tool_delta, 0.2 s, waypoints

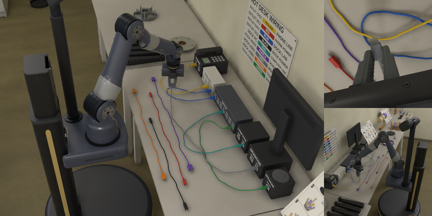R 79 1207 1609, 0 99 11, 100 0 -4, 16. Base. Camera 1280, 1 65 76, 100 -2 0

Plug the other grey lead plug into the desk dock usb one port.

R472544494497500529484 B500500500
